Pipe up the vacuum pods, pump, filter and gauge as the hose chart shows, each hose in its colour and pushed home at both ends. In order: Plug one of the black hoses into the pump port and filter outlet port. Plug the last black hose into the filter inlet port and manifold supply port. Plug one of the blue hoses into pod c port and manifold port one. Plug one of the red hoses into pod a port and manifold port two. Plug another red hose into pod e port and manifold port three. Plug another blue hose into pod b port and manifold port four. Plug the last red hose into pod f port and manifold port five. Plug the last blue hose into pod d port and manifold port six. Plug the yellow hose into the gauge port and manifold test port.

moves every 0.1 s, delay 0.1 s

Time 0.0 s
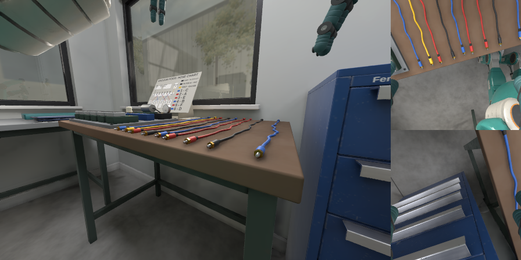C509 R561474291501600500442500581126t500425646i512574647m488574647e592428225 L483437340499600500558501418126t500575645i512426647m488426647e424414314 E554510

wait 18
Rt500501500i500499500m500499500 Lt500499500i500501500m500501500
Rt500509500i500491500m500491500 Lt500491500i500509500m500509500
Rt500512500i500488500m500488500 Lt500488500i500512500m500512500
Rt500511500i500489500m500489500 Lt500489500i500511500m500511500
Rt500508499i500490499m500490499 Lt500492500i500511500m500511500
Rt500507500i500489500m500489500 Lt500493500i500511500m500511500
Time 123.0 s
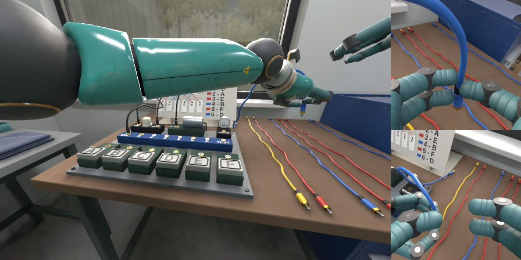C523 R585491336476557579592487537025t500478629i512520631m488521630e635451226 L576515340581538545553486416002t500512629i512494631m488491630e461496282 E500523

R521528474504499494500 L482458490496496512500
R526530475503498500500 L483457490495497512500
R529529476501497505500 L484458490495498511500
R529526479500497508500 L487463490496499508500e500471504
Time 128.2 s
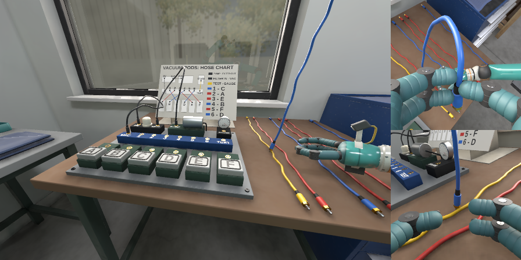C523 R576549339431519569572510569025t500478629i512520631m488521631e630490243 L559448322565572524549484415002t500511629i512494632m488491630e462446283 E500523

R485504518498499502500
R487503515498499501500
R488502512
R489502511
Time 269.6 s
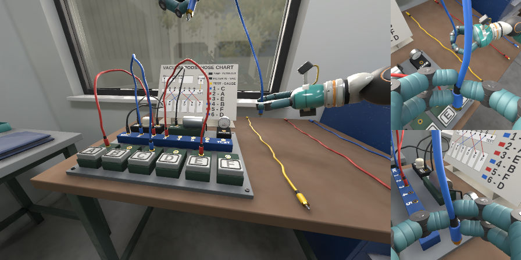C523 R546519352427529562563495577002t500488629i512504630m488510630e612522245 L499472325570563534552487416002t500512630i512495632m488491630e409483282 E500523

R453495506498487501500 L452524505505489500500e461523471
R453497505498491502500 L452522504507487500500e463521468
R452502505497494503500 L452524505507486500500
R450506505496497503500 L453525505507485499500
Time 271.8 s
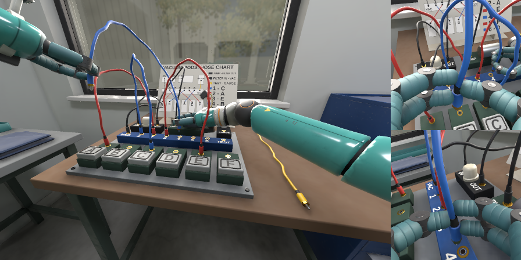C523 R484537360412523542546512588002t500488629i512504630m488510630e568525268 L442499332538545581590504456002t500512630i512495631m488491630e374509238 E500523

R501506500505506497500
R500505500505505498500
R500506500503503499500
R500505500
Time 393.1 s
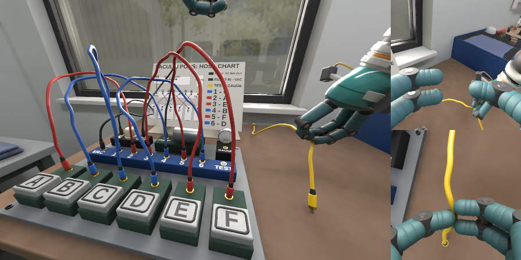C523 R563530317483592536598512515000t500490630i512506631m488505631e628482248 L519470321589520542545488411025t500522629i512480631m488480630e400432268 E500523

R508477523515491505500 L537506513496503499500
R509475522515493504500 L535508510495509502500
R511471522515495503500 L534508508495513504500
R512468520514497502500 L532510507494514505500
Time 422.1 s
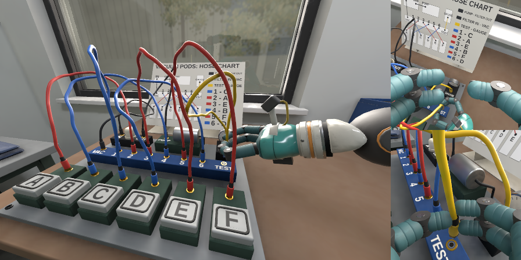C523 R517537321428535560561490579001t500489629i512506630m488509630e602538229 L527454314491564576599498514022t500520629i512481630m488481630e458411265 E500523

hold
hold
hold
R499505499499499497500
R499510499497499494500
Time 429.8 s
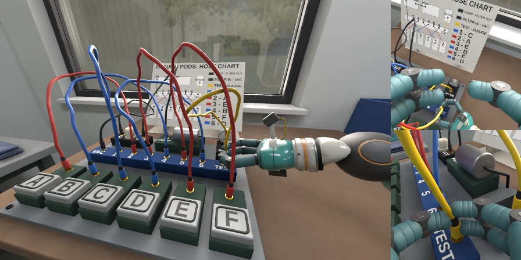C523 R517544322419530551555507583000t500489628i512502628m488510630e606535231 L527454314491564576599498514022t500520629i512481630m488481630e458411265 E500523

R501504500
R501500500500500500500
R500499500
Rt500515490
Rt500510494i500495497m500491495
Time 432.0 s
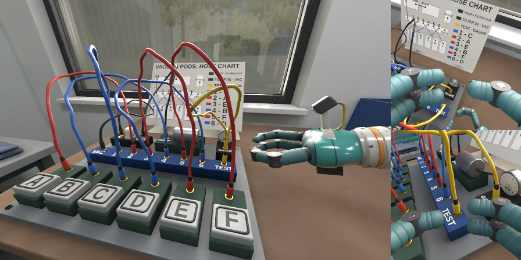C523 R533534311419530551555507583022t500480630i512519631m488519631e618527220 L527454314491564576599498514022t500520629i512481630m488481630e458411265 E500523

R534471479
R536472478
R536474477
R537475477
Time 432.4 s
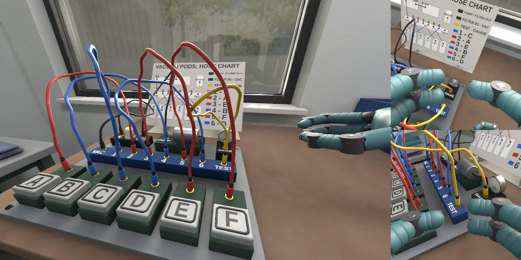C523 R548522302419530551555507583022t500480630i512519631m488519631e629516208 L527454314491564576599498514022t500520629i512481630m488481630e457411265 E500523

R535477478
R522486486
hold
hold
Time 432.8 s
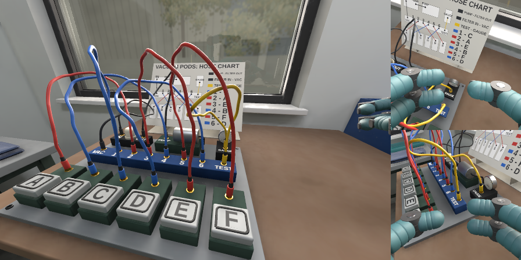C523 R559514294419530551555507583022t500480630i512519631m488519631e632510196 L527454314491564576599498514022t500520629i512481630m488481630e457411265 E500523

hold
hold
R501500500
hold
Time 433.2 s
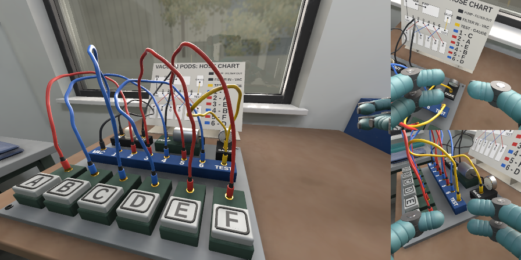C523 R559514294419530551555507583022t500480630i512519631m488519631e632511196 L527454314491564576599498514022t500520629i512481630m488481630e457411265 E500523

Le499509508
Le499513512
L492500497500502500500t500501500i500499500m500499500e488511512
L472499488501506500500
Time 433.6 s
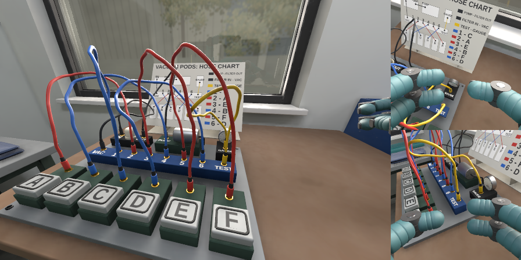C523 R559514295419530551555507583022t500480630i512519631m488519631e632511196 L527454314491564576599498513022t500520629i512481630m488481630e457414267 E500523

L456494479503510500500
L448496476503512500500t500501500i500499500m500499500
L449496476503512500500
L450497477503512501500
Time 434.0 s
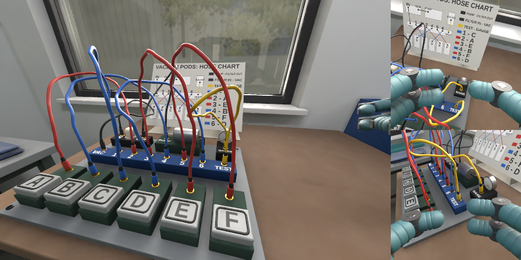C523 R559514295419530551555507583022t500480630i512519631m488519631e632511196 L509452305504561579600497498024t500521629i512480630m488480631e436414269 E500523

L450497476503512501500
L450496476502512501500
L449497478502512501500
L449499482502511501500
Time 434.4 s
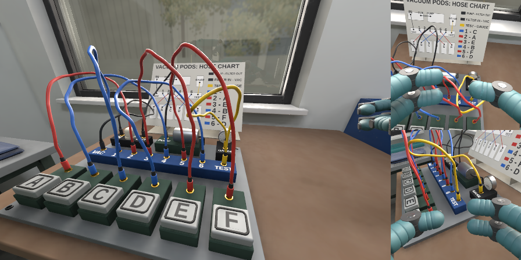C523 R559514295419530551555507583022t500480630i512519631m488519631e632511196 L487450295518557580598499479025t500522629i512480631m488479631e406417261 E500523

L455501486501510500500
L469502492500507500500
Re500501500 L481503497499504501500e477523489
Re500501500 L486504500499503501500e487533510
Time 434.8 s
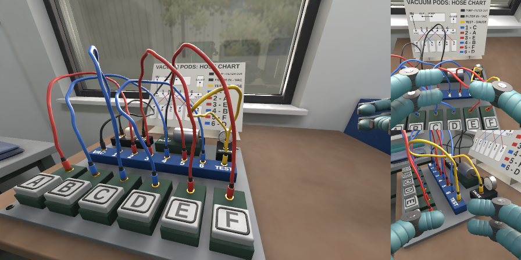C523 R559514295419530551555507583022t500480630i512519631m488519631e632511196 L471451290528555578594500467025t500522629i512479631m488479631e382427245 E500523

L485504501499503501500e489541518
L483503500500503501500e491540515
L482503500500503500500e491534505
L479505501499503500500e482526485
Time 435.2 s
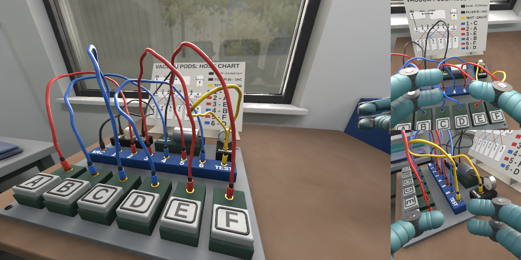C523 R559514295419530551555507583022t500480630i512519631m488519631e632511196 L464452290531556577593500462025t500522629i512479631m488479631e376442249 E500523

L475507503499504500500
L472508504499504501500
L473509504499504501500
L477507504499504501500e485507458
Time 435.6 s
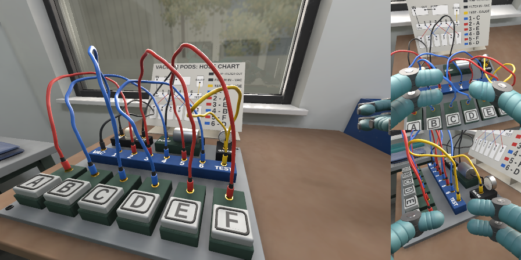C523 R559514295419530551555507583022t500480630i512519631m488519631e632511196 L453456291535558574590500457025t500522629i512479631m488479631e367451236 E500523

L481506504499504501500e490516481
L482508504499503501500e493529498
L481507504499503500500e495536506
L479508504499503500500
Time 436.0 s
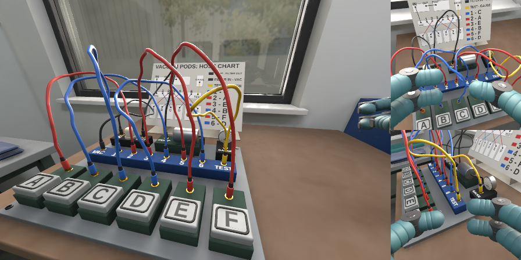C523 R559514295419530551555507583022t500480630i512519631m488519631e632511196 L445458293538559571588501452025t500522629i512479631m488479631e362457225 E500523

L468511506499505501500
L456513508498507502500
L449518510497508502500
L448519510497508502500
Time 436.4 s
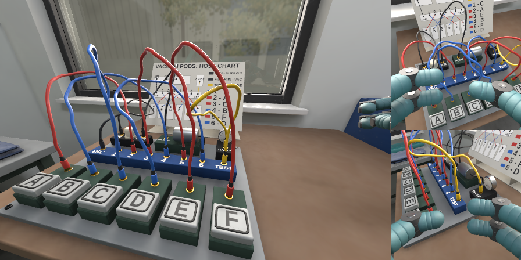C523 R559514295419530551555507583022t500480630i512519631m488519631e632511196 L429463296544561566583500445025t500522629i512479631m488479631e361478227 E500523

L450519510498508501500
L453519509498508501500
L460523508500507500500
L469528507501506499500
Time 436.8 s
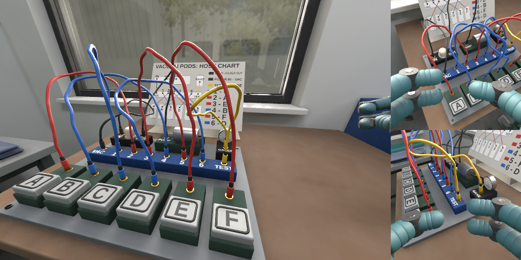C523 R559514295419530551555507583022t500480630i512519631m488519631e632511196 L408471300551563559576500435025t500522629i512479631m488479631e363493224 E500523

L480535505503505497500
L491540504505504496500
L500545502507502494500
L507548501508502493500
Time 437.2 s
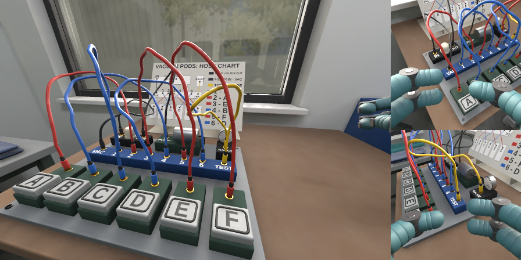C523 R559514295419530551555507583022t500480630i512519631m488519631e632511196 L401487302558556559571500430025t500522629i512479631m488479631e367507220 E500523

L510550500508502492500
L511550500508502491500
L511550500508501491500
L510548500508501492500
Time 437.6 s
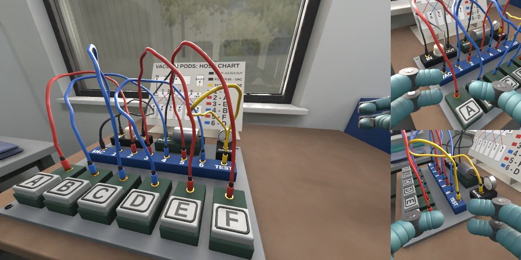C523 R559514295419530551555507583022t500480630i512519631m488519631e632511196 L406508302566541563569499428025t500522629i512479631m488479631e380528210 E500523

L510545502507502494500
L511541504505502495500
L512535506503501496500
L512531507502500497500e523513499
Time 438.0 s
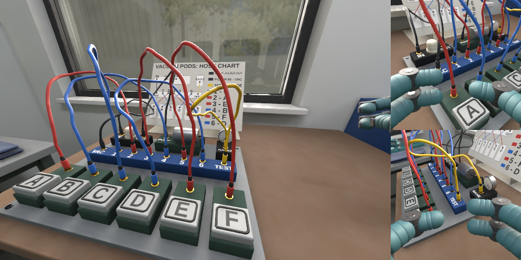C523 R559514295419530551555507583022t500480630i512519631m488519631e632511196 L411526303571529565567500426025t500522629i512479631m488479631e394541204 E500523

L512526509
L512523511
L512523511
L512521511
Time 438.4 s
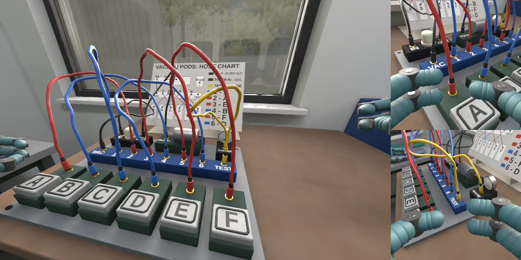C523 R559514295419530551555507583022t500480630i512519631m488519631e632511196 L416538307571526565567500426025t500522629i512479631m488479631e402546204 E500523

L508513507
hold
hold
hold
hold
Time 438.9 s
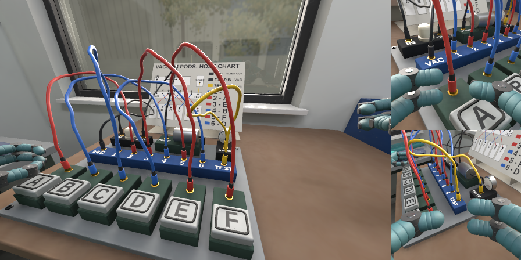C523 R559514295419530551555507583022t500480630i512519631m488519631e632511196 L419542310571526565568500426025t500522629i512479631m488479631e405547205 E500523

L503502504501498498500
L506503507501496496500
L507504509500496495500
L507504509500496496500
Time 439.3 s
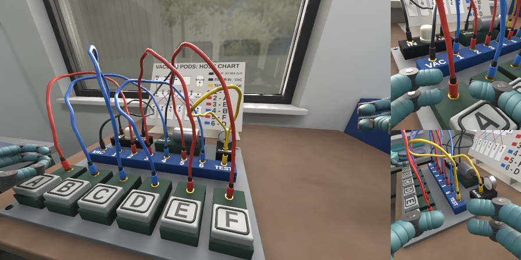C523 R559514295419530551555507583022t500480630i512519631m488519631e632511196 L420543312570523568570498429025t500522629i512479631m488479631e407548205 E500523

L507505509500496496500
L507504508500496496500
L505502505500497497500
hold
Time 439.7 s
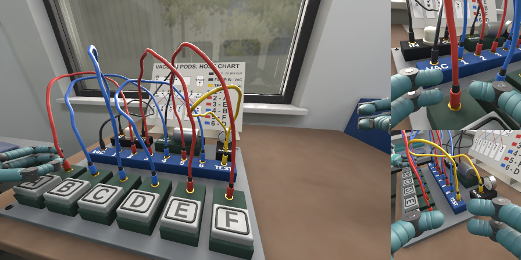C523 R559514295419530551555507583022t500480630i512519631m488519631e632511196 L423544315567519572574493433025t500522629i512479631m488479631e411550206 E500523

hold
hold
Lt500495500i500505500m500505500
hold
Lt500495500i500505500m500505500
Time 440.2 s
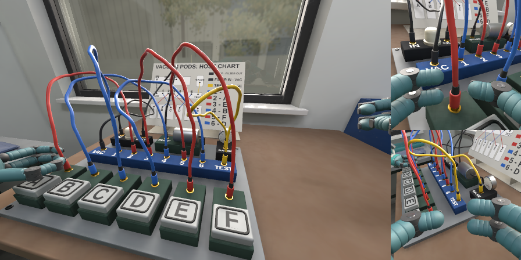C523 R559514295419530551555507583022t500480630i512519631m488519631e632511196 L423544315567519572574493433021t500519629i512481631m488481631e412550206 E500523

Lt500497500i500505500m500505500
Lt500498500i500505500m500505500
Lt500497500i500505500m500505500
Lt500497500i500505500m500505500
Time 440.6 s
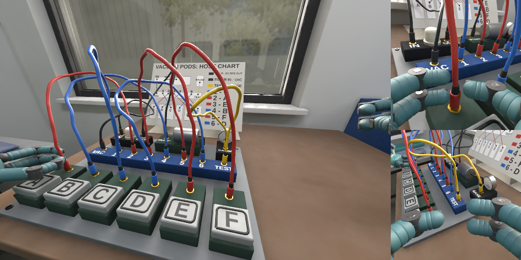C523 R559514295419530551555507583022t500480630i512519631m488519631e632511196 L423544315567519572574493433011t500516629i512487631m488487631e412550206 E500523

Lt500496500i500505500m500505500
Lt500496500i500505500m500500499
Lt500501500i500505500m500499500
Li500505500
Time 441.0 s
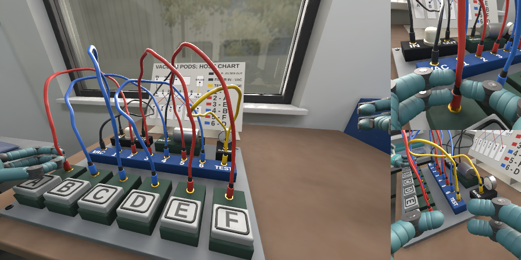C523 R559514295419530551555507583022t500480630i512519631m488519631e632511196 L423544315567519572574493433005t500513630i512492631m488489631e412550206 E500523

Li500506499
Li500506499
Lt500497498i500502498m500502499
Lt500494497i500503497m500503498
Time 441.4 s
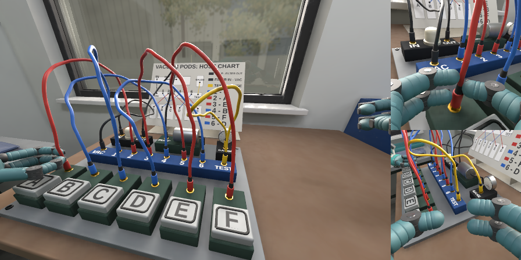C523 R559514295419530551555507583022t500480630i512519631m488519631e632511196 L423544315567519572574493433006t500515630i512496632m488489631e412550206 E500523

hold
Lt500495498m500502499
hold
hold
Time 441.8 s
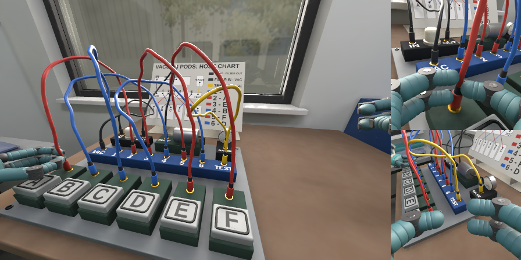C523 R559514295419530551555507583022t500480630i512519631m488519631e632511196 L423544315567519572574493433004t500513630i512495631m488490630e412550206 E500523

L498500500499500499500t500494497i500504497m500503498
L496500499497499498500i500505497m500504498
L497503499t500493496
L498507499i500506497m500505498
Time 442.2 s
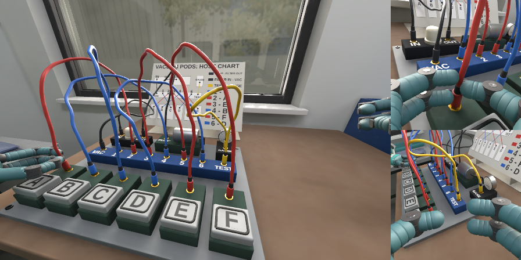C523 R559514295419530551555507583022t500480630i512519631m488519631e632511196 L422544315567519572574490434003t500513630i512495631m488491630e412550206 E500523

L499509500t500492496
L500511500i500507497e505502501
Lt500491495i500507496m500505497
Lm500506497
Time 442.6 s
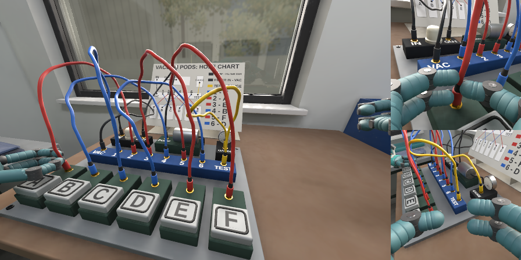C523 R559514295419530551555507583022t500480630i512519631m488519631e631511196 L422545316567518572574491434003t500513629i512496631m488491630e412550207 E500523

L499506500t500490495i500507496m500507497
L499503500t500490494i500508495
Lt500489494m500508496
Li500509495
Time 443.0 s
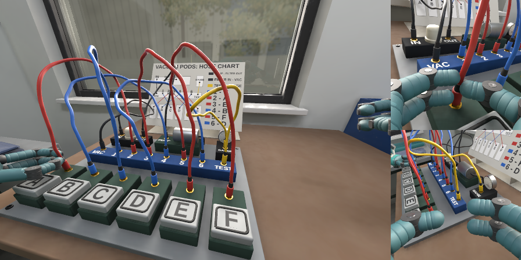C523 R559514295419530551555507583022t500480630i512519631m488519631e631511196 L422545315567519572574490434002t500513630i512496631m488491630e412550206 E500523

L499502500t500488493
Li500509494m500509495
Lt500487492i500510494m500510495
Li500510493
L499501500t500486491i500511493m500511494
L499499500t500485491
Lt500485490i500511492
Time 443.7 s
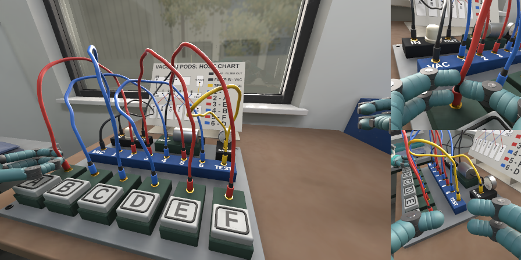C523 R559514295419530551555507583022t500480630i512519631m488519631e632511196 L422545315567519572574490434002t500512630i512497631m488491630e412550206 E500523

L499499500501500500500
Lt500490493i500505495m500507496
Lt500500498i500493499m500498499
Lt500507501i500486500m500491500
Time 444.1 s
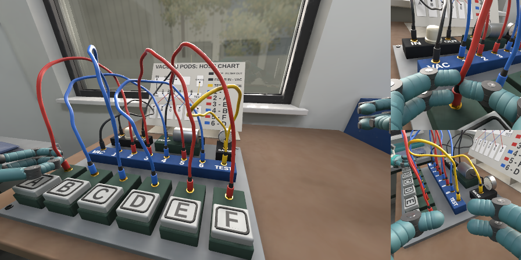C523 R559514295419530551555507583022t500480630i512519631m488519631e632511196 L422545315567519572574491434001t500512630i512496631m488491631e412550206 E500523

Lt500509501i500486500m500490500
L500501500t500509501i500489500
Lt500504499i500495500
Lt500500499
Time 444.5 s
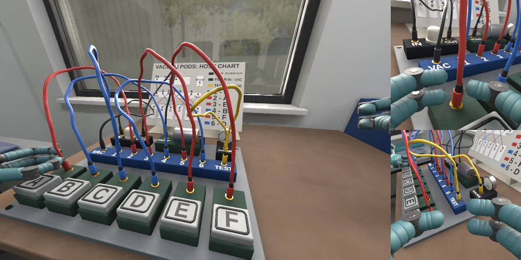C523 R559514295419530551555507583022t500480630i512519631m488519631e632511196 L422544315566519572575491434020t500520631i512482631m488482630e412550206 E500523

hold
hold
hold
hold
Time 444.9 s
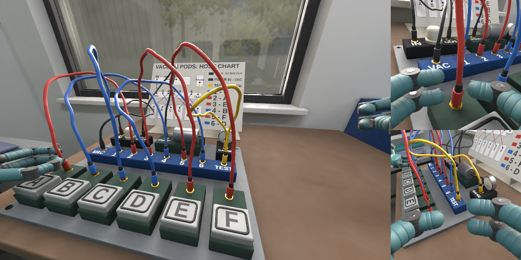C523 R559514295419530551555507583022t500480630i512519631m488519631e632511196 L422545315566519572574491434022t500520630i512481631m488481631e412550206 E500523

hold
hold
hold
L491497490
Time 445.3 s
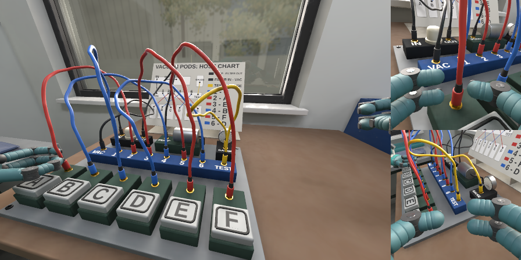C523 R559514295419530551555507583022t500480630i512519631m488519631e632511196 L422545315567519572574491434022t500520630i512481631m488481631e412550206 E500523

L481493480
L476488477
L476484479
L476479481
